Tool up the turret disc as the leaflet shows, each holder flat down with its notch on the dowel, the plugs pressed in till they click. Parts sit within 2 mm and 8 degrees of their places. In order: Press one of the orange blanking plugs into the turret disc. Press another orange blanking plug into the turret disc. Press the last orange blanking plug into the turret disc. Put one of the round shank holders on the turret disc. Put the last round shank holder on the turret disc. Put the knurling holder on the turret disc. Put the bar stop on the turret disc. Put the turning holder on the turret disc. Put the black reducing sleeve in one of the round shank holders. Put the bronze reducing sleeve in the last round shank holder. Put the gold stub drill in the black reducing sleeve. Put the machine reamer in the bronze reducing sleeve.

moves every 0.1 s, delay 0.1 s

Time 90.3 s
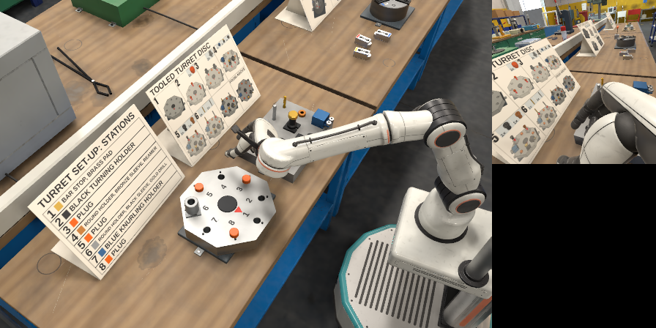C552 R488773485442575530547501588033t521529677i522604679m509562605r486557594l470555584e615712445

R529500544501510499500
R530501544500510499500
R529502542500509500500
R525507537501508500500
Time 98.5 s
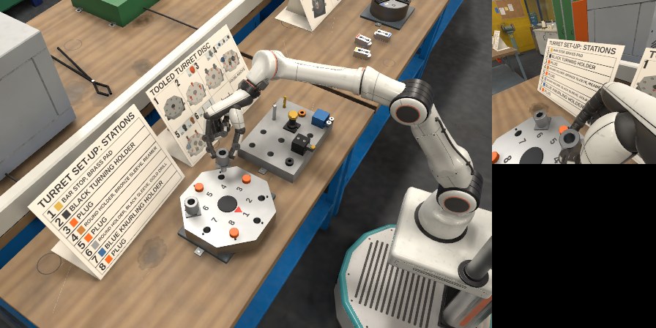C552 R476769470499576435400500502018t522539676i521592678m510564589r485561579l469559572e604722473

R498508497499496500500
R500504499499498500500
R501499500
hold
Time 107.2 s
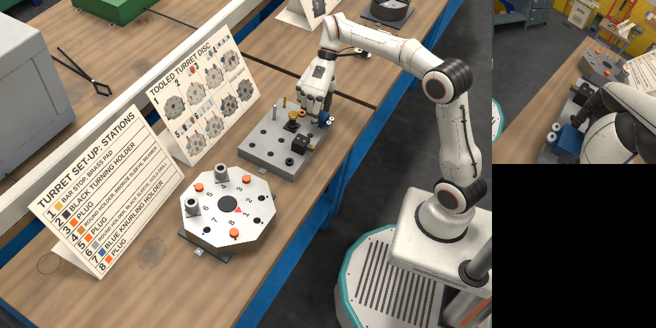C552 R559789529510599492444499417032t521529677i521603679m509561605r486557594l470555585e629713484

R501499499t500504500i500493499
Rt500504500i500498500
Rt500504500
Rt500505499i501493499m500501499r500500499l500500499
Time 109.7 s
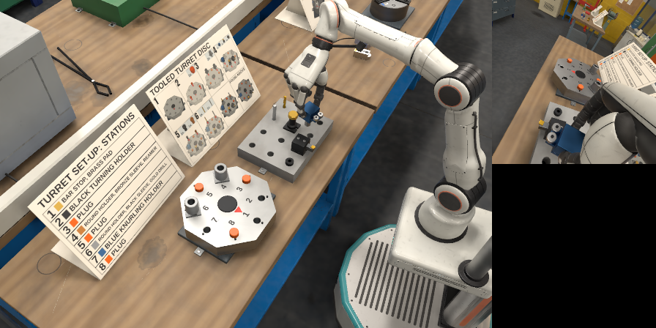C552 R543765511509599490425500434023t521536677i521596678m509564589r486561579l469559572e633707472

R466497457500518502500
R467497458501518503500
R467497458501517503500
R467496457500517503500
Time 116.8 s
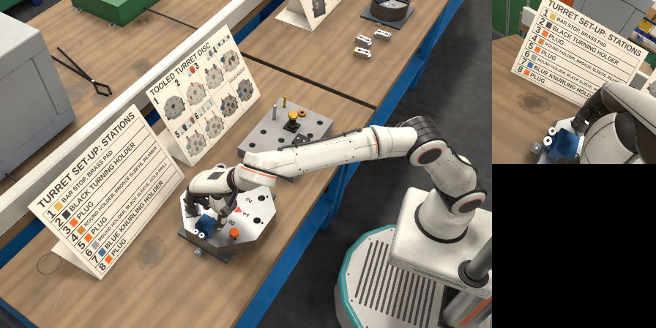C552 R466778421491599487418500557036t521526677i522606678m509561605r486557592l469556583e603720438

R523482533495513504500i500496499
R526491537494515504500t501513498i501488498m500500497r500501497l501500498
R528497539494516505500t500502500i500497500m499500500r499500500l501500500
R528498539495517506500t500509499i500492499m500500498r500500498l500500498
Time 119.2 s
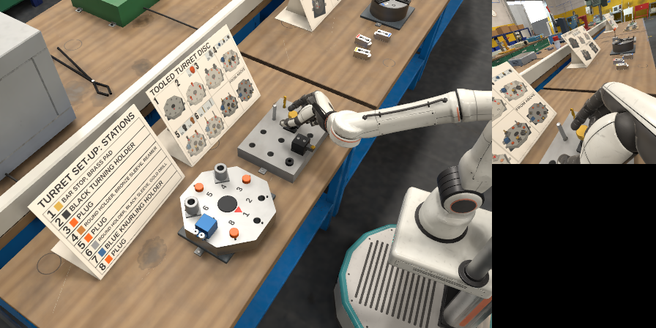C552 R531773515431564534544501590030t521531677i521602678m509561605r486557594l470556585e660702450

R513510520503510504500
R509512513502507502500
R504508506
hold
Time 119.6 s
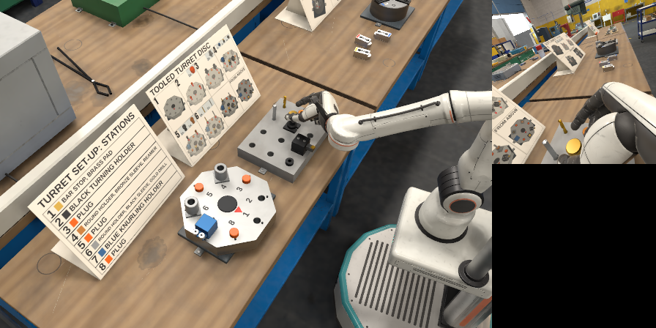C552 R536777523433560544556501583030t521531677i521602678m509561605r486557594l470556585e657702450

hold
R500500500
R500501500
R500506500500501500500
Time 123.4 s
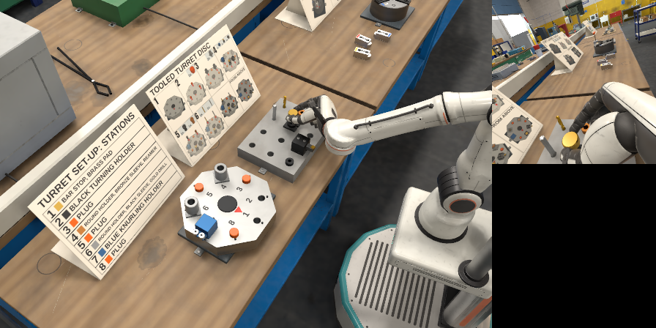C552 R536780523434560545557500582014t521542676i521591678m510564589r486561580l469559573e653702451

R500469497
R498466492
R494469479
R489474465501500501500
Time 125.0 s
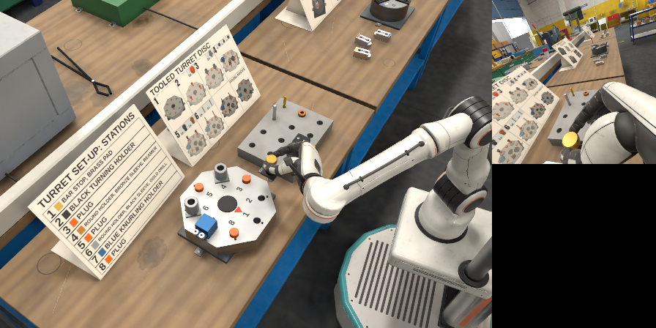C552 R513762455435560546558500582014t520542676i521591678m510564589r486561580l469559573e631706439

R485500451t506531490i505471490r500501499
R486501456
R488502461
R490504469
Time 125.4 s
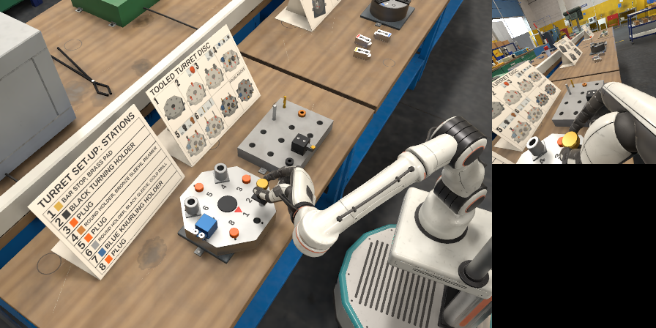C552 R506763434435560546558500582014t521543676i521591678m510564589r486561580l469559572e620712429

R494508479
R497512488
R499508496
hold
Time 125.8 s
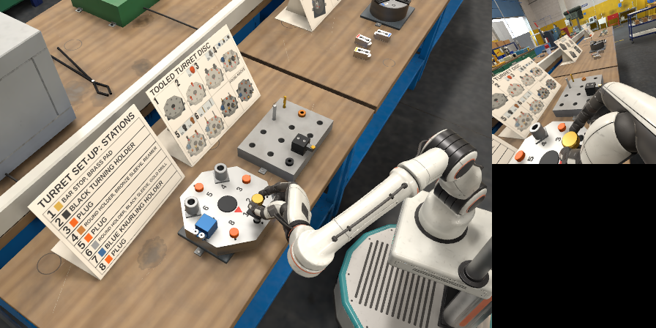C552 R503767426434560546557500582014t522543676i521591678m510564589r486561580l469559572e615716423

hold
hold
R502499501499498499500
R503500502498497499500
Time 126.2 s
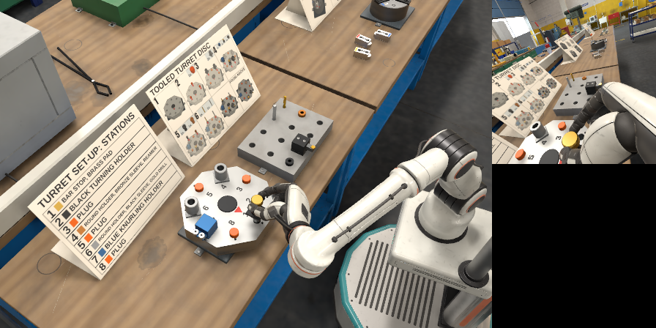C552 R503767426434560545557500583014t522543676i521591678m510564589r486561580l469559572e615716423

R503501502
R502502501
R501504501
R501503501
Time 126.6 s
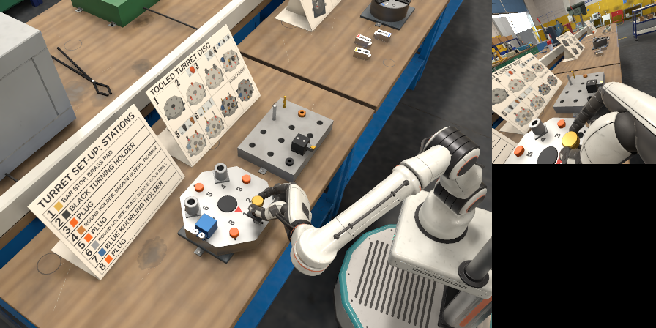C552 R503769426433561543555501584014t522543676i521591678m510564589r486561580l469559572e616715424

R502501500
R502499500
hold
hold
hold
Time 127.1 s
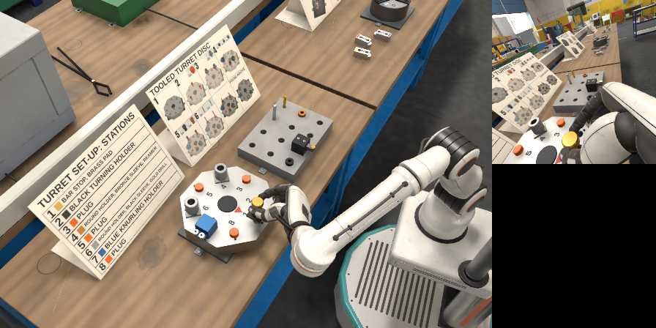C552 R503770426433561543555501584014t522543676i522591678m510564589r486561580l469559572e616715424

R501502500
R501507500500501500500
R502512501
R502512501
R502509500
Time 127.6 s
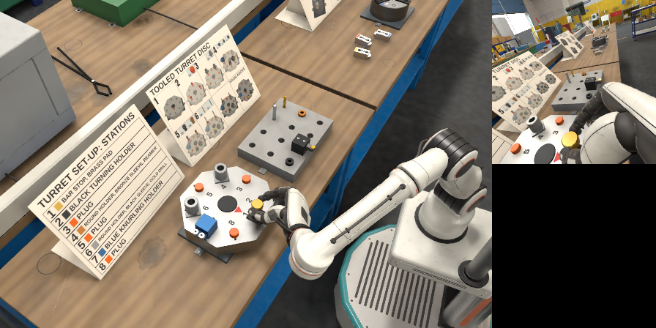C552 R503774426434561544555501583014t522543676i522591678m510564589r486561580l469559572e615716423

R502506500
R501505500
R501504501
R502502501
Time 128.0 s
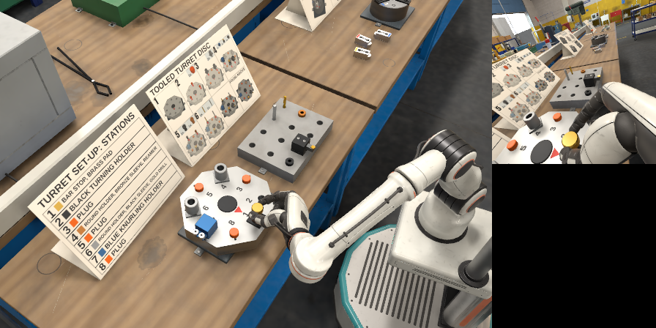C552 R503778426434561544555501583014t522543676i522591678m510564589r486561580l469559572e614717423

R502500500
Rt503531489
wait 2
R501499501t501516496i502485496
Rt500499500i500499500
R501498501i500501500
Rt500499500i500501500
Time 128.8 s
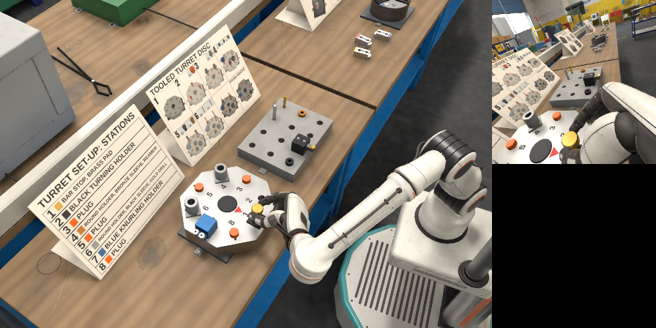C552 R503778426434561544555501583015t522542677i522592678m510564589r486561580l469559572e614717423

Rt500499500i500502500
Rt500498500i500502500
Rt500491500i500508500m500499506r500497504l500498504
Rt500491500m499499508r500496505
Rm499499508r500497509l501497505
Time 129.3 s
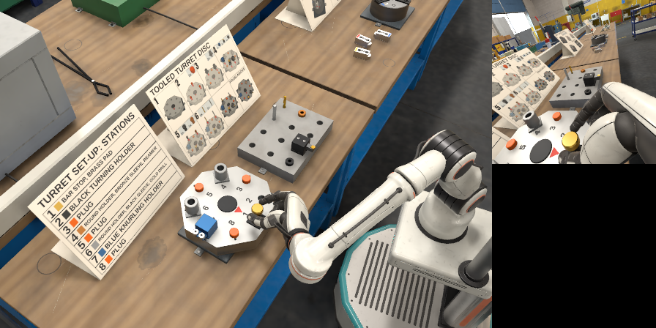C552 R503778426434561543555501583025t521535677i521599678m510563592r486559582l469558575e614717423

Rm499500509r500500506l501499506
R501497501m500500503r500500504
R502488502t500496500i500504500m500500503r500500503l500500504
R504478506m500500503r500500503
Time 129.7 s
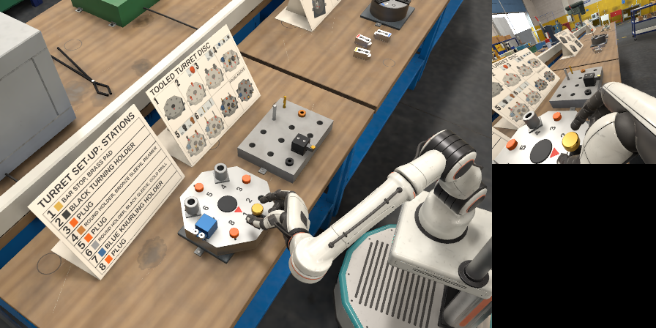C552 R503778427434561543555501583031t521531677i522602678m509562600r486558589l469556581e614717423

R510477518m500499505r500500503l501500502
R515482530m500500503r500500503l501500502
R520489540500500499500m500500502
R523494544
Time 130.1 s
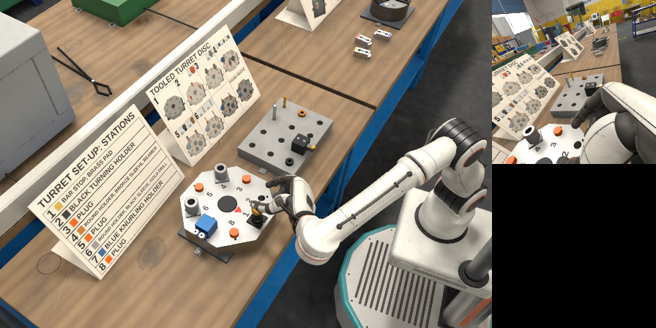C552 R508769436434561543555501584036t521527677i522606678m509561605r486557593l470556584e620712428

R525498546
R525498546500501499500
R525499547499502499500
R524499546
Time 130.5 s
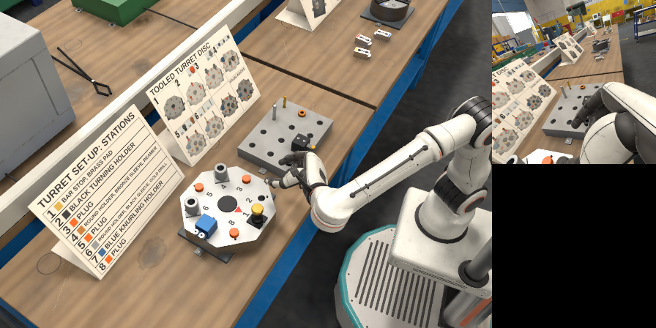C552 R518769455434562542555501584036t521527677i522606678m509561605r486557594l470556584e633705439

R524499547
R524499546500501499500
R524499546
R525500547500502498500
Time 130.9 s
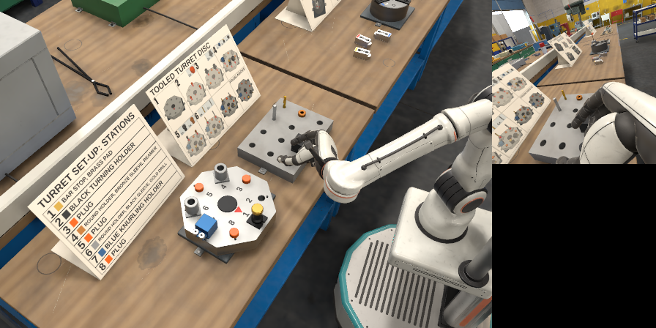C552 R528769475435563542555501584036t521527677i522606678m509561605r486557594l470556584e647702447

R524505545
R521511541
R517519533
R512524523
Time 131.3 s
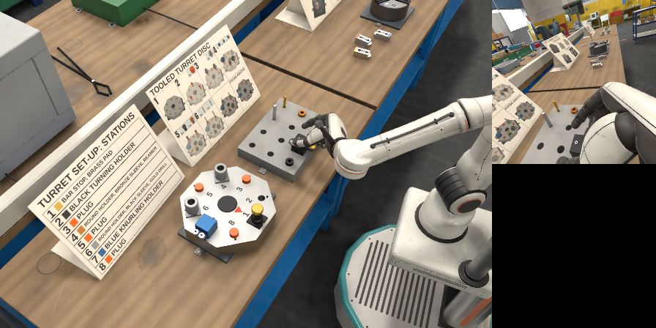C552 R538772494436564542556501583036t521527677i522606678m509561605r486557594l470556584e659702451

R508526513
R504523506500501499500
R501513502
hold
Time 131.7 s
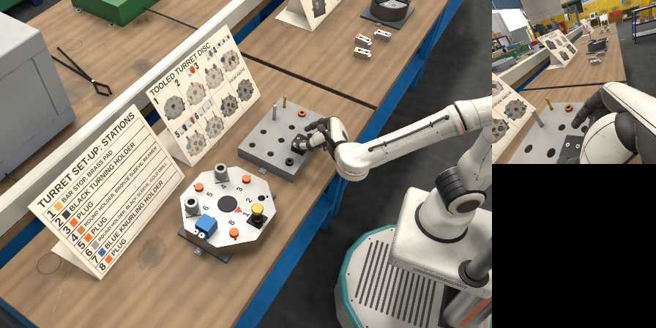C552 R541783499436564543556501583036t521527677i522606678m509561605r486557594l470556584e659702451

hold
hold
R500505500
R500510500
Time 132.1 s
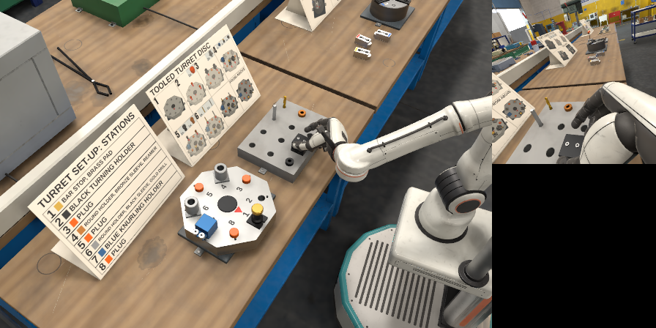C552 R541783499437564543557501582036t521527677i522606678m509561605r486557594l470556584e658702450

R501512500
R501511500
R501509500
R501507500
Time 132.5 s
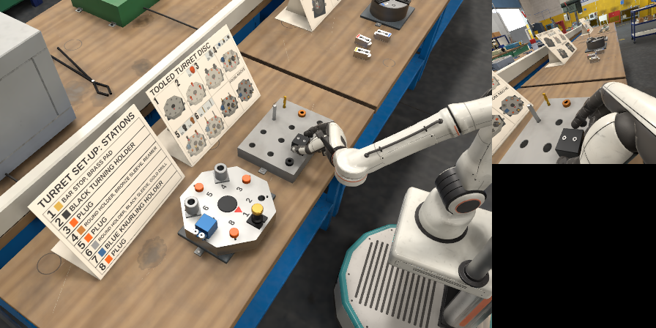C552 R541788498437564543557500582036t521527677i522606678m509561605r486557594l470556584e656702450

hold
hold
hold
R500500501t500506500i500494500
hold
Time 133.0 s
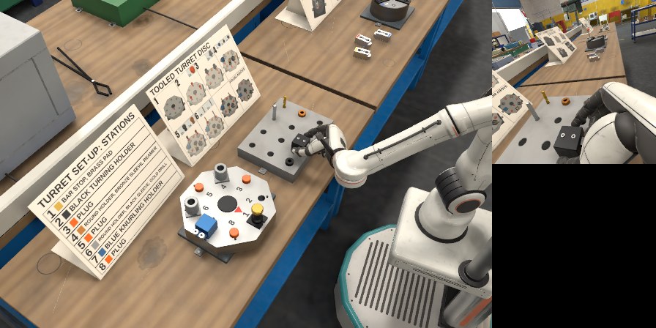C552 R541790498437564543557500582036t521527677i522606678m509561605r486557594l470556584e655702450

Ri500494500
R501499500t500504500i500494500
Rt500504500i500494500
Rt500504500i500498499
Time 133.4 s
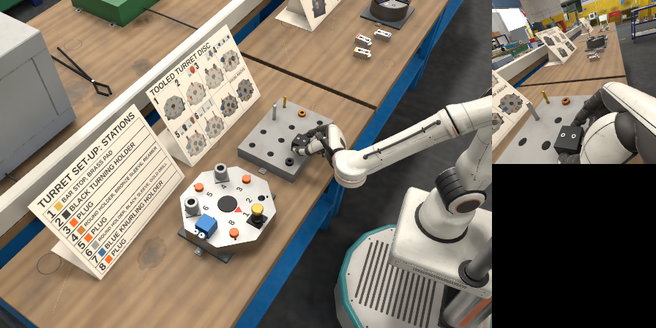C552 R541790498437564543557500582026t521533677i522600679m509561605r486557594l470556584e655702450

Rt500501500i500496499
Rt501513497i502484496m500500498r500500498l500500499
Rt502526493i503471492m500499495r500500496l500500496
Rt503535488i505462487r500500496l501500496
Rm500500495r500500496l501501496
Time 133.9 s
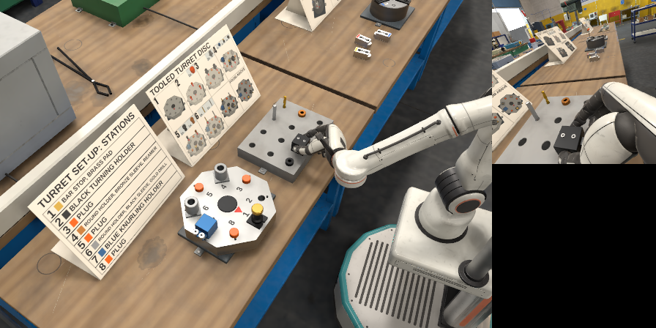C552 R541790498437564543557500582022t522536677i522598678m509561603r486558592l470556583e655702450

Rt503534489m500500495r500500496l501501496
Rr500500496
Rm500500496r499501496l500501497
Rm500500496r499501496l500501497
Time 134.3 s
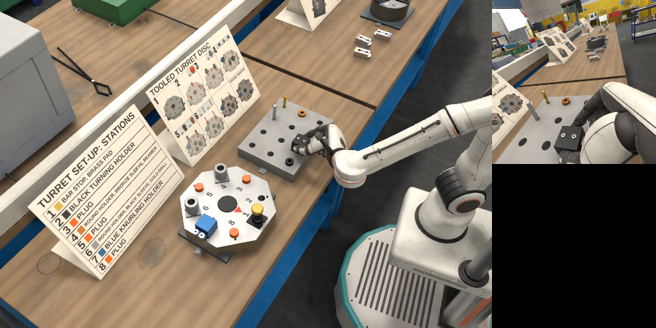C552 R541790499437564543557500582021t521537676i521597678m509561597r486557586l470557578e655702450

R501496500
R501489500m500501496r500501496l500501497
R501482500
R501476500
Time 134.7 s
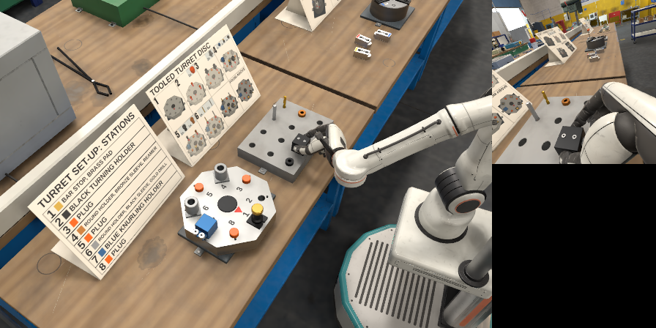C552 R541789498437565543557500582021t520537676i521597678m509561592r486558582l469558574e655702450

R501471499m500502498r500502499l500501499
R499466497501499500500
R494466489501495500500
R487469478500489501500
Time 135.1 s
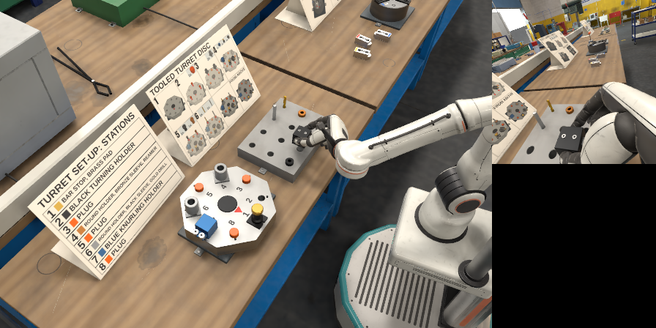C552 R541777498437565543556500583022t519537676i521597678m509564589r486560580l469560572e661702451

R481477468500485501500
R477487462500483501500
R475496460500481500500
R474497459500480501500t507534489r499501499
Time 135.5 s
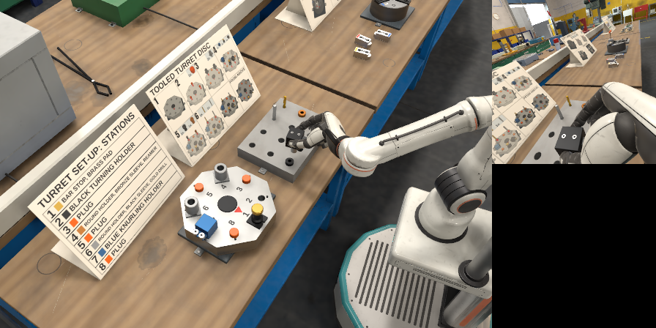C552 R532769485430565530539500592022t519537676i521597678m509564589r486560580l469560572e665702452

R475497460500480501500
R475497460499480500500
R475498461499481500500
R476498464499482501500
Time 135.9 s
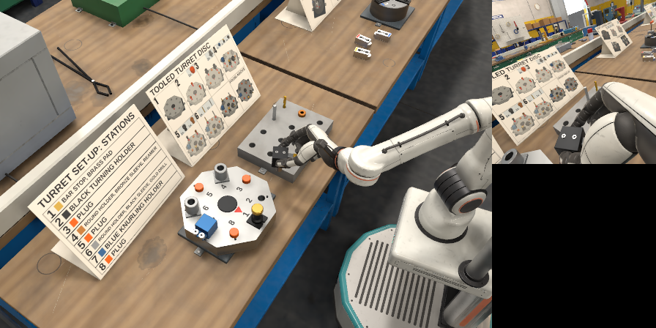C552 R520769466424565509512500599023t520537676i521597678m509564589r485561579l469560572e663702452

R480500468499484501500
R483501473500486501500
R488505479500489501500
R493509488499493501500
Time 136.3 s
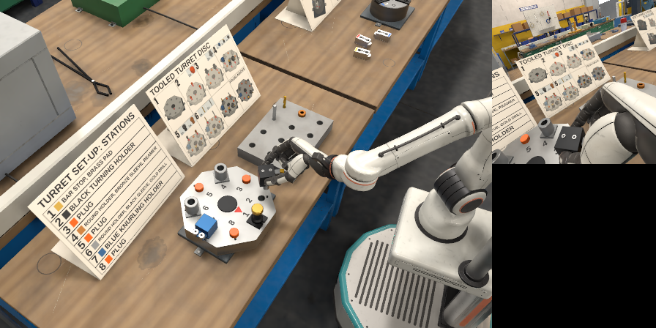C552 R509770451424565491488500599023t520537676i521597678m509564589r485561579l469560572e660702451

R498509495
hold
R502499501500499500500
hold
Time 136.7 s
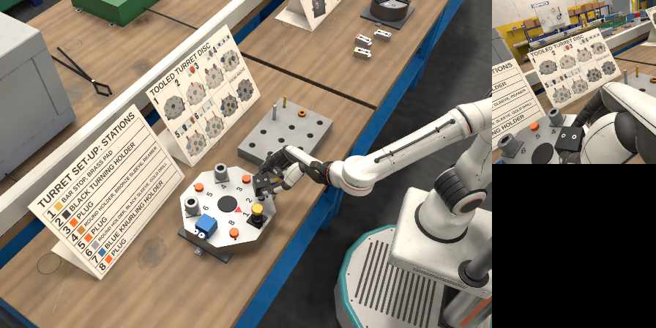C552 R507774447424564486482500598023t520537676i521597678m509564589r485561579l469560572e658702451

hold
R502498501499500500500
R502499501498500499500
R502501501
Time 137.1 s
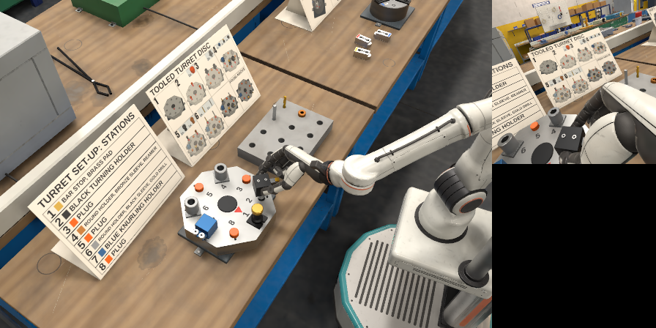C552 R507774447425564486482501598023t520537676i521597678m509564589r485561579l469560572e658702451

R502502501
R502504501
R502503501
hold
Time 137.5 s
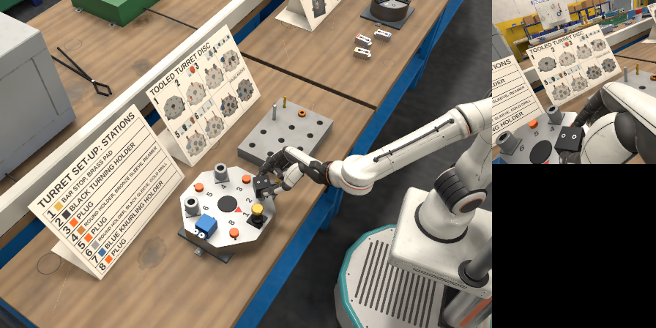C552 R507776447425565485482502598023t520537676i521597678m509564589r485561579l469560572e658702451

hold
hold
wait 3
R502496501
hold
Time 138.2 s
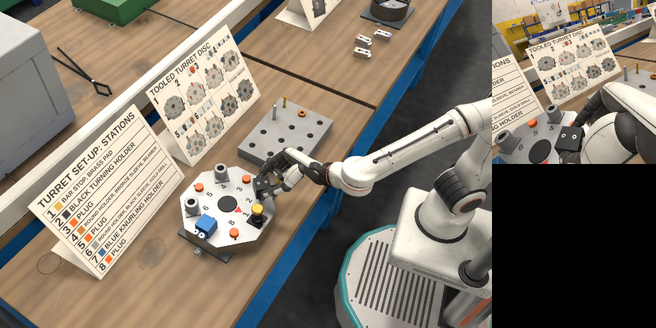C552 R507777447425565485482502598023t520537676i521597678m509564589r485561579l469560572e657702451

hold
hold
R502502501500501500500
R502507501
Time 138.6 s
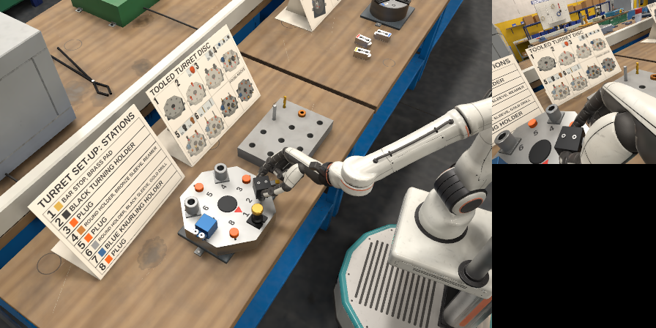C552 R507776447425565485482502598023t520537676i521597678m509564589r485561579l469560572e658702451

R502511501
R502511501
R502510501
R502506500
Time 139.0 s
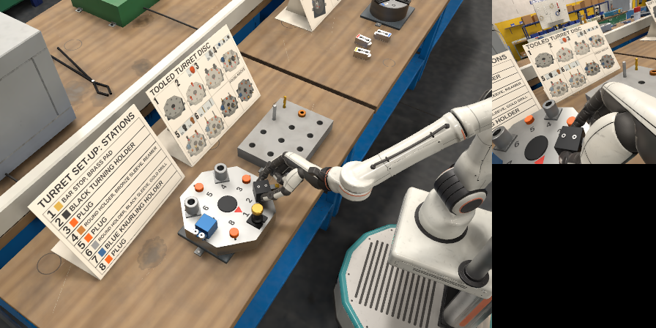C552 R507782448425565486482502598023t520537676i521597678m509564589r485561579l469560572e655702450

R502504500
R502503501
R502502501
hold
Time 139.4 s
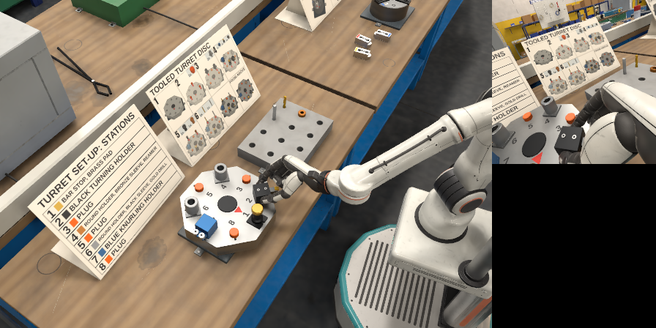C552 R507785447425565486482502598023t520537676i521597678m509564589r485561579l469560572e654702450

hold
R501500501t504527492i504472492
R501499501t501509498i501490498
Rt500499500i500501500
Rt500499500i500501500
Rt500499500i500502500
Rt500499500i500502500
Rt500494500i500505500m500499503r500499502l500499502
R501499501t501491500i500507500m500499508l500500504
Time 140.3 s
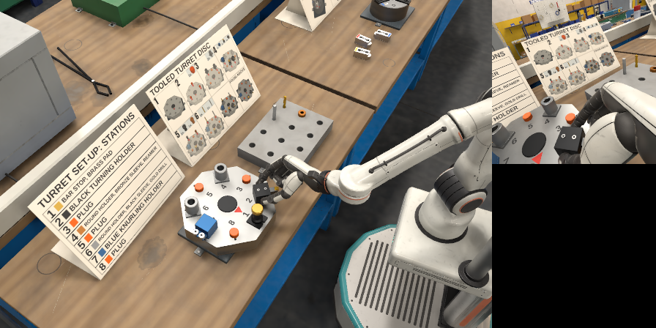C552 R507785447425565486482502598028t520533677i520601678m509564589r485561579l469560572e654702450

Rt501493500i501505500m500499508r500497508l501498505
Rt501498500i501502500m500500509r500498505l502497508
Rm500500508r501496506l501498505
Rm500499507r501498505l500500504
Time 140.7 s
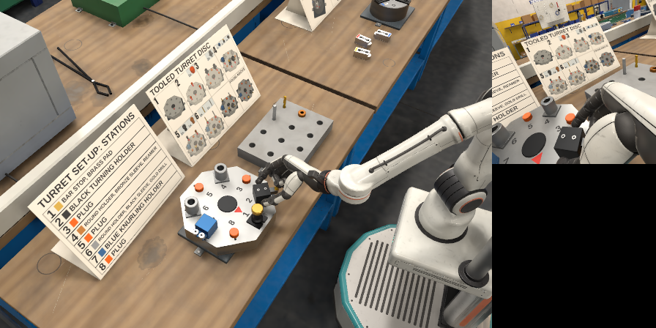C552 R507785448425565486482502598037t521526676i521606678m509563600r486558587l469556580e654702450

Rl500500502
R501500500r500500503l501500502
Rr499501502
Rr499501502l501499502
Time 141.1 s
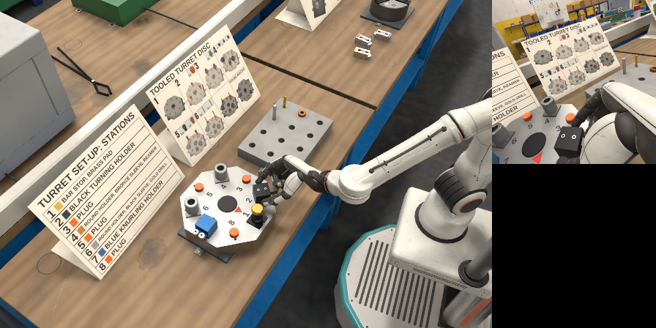C552 R507785447425565486482502598036t521527677i521606678m509562605r487556592l470557583e654702450

hold
Rr500501501
R500493501
R500482501
R501471501
